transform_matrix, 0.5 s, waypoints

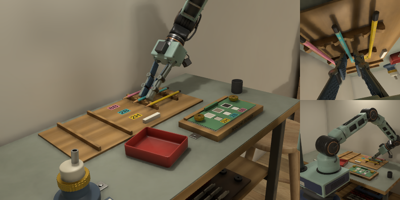R 612 34 33, -1 71 -71, -100 0 1, 20. Base. Camera -62 663 396, 67 -63 -39, -70 -71 -6
matrix: -0.010 -1.000 -0.005 0.612 -0.705 0.003 0.709 0.034 -0.709 0.011 -0.705 0.033; gripper: 0.020
base: 0.000 0.000 0.000

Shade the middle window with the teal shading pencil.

matrix: -0.015 -1.000 0.001 0.612 -0.705 0.011 0.709 0.036 -0.709 0.010 -0.706 0.031; gripper: 0.000
